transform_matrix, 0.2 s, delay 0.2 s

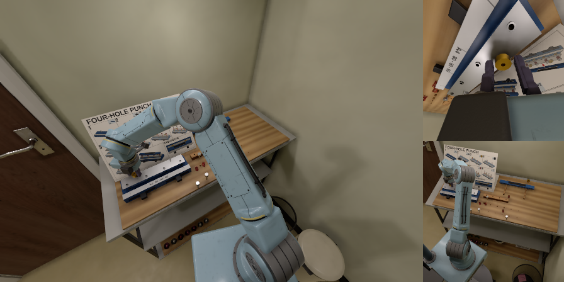R 434 406 85, -1 1 -100, 32 95 1, 33. Head -12 45. Camera 20 168 641, 69 -14 -71, -20 -98 0
matrix: -0.949 0.316 -0.005 0.434 0.316 0.949 0.009 0.406 0.008 0.006 -1.000 0.085; gripper: 0.033
head: -0.204 0.785

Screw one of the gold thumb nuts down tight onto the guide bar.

matrix: -0.970 -0.244 -0.007 0.442 -0.244 0.970 0.011 0.407 0.004 0.012 -1.000 0.085
head: -0.202 0.786
